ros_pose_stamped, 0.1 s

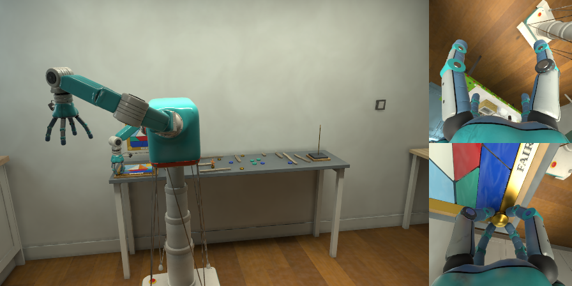R 363 -430 33, 0 -1 -100, 54 84 -1, 29, tips 0 -22 122, 21 0 123, 0 21 123, -21 0 123. L 389 429 485, 0 0 -100, 0 -100 0, 126, tips 0 73 123, 73 0 123, 0 -73 123, -73 0 123. Base. Camera 54 1573 738, -17 -95 -26, -98 18 -2
right_pose: {position: {x: 0.3629, y: -0.4296, z: 0.0334}, orientation: {x: 0.279, y: 0.960, z: -0.004, w: 0.001}}
right_gripper: {position: 0.0294}
right_thumb: {thumb_x: 0.0000, thumb_y: -0.0223, thumb_z: 0.1224}
right_index: {index_x: 0.0213, index_y: 0.0000, index_z: 0.1226}
right_middle: {middle_x: 0.0000, middle_y: 0.0206, middle_z: 0.1231}
right_ring: {ring_x: -0.0211, ring_y: 0.0000, ring_z: 0.1230}
left_pose: {position: {x: 0.3893, y: 0.4287, z: 0.4846}, orientation: {x: 1.000, y: 0.000, z: -0.001, w: 0.000}}
left_gripper: {position: 0.1261}
left_thumb: {thumb_x: 0.0000, thumb_y: 0.0727, thumb_z: 0.1231}
left_index: {index_x: 0.0728, index_y: 0.0000, index_z: 0.1231}
left_middle: {middle_x: 0.0000, middle_y: -0.0728, middle_z: 0.1231}
left_ring: {ring_x: -0.0728, ring_y: 0.0000, ring_z: 0.1231}
base: {forward: 0.0000, left: 0.0000, turn_left: 0.000}

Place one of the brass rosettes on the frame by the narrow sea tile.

right_pose: {position: {x: 0.3635, y: -0.4296, z: 0.0432}, orientation: {x: 0.279, y: 0.960, z: -0.004, w: 0.002}}
right_gripper: {position: 0.0315}
right_thumb: {thumb_x: 0.0000, thumb_y: -0.0223, thumb_z: 0.1214}
right_index: {index_x: 0.0219, index_y: 0.0000, index_z: 0.1226}
right_middle: {middle_x: 0.0000, middle_y: 0.0214, middle_z: 0.1230}
right_ring: {ring_x: -0.0228, ring_y: 0.0000, ring_z: 0.1225}
left_pose: {position: {x: 0.3892, y: 0.4288, z: 0.4847}, orientation: {x: 1.000, y: 0.000, z: 0.000, w: 0.000}}
base: {forward: 0.0001, left: 0.0000, turn_left: 0.000}
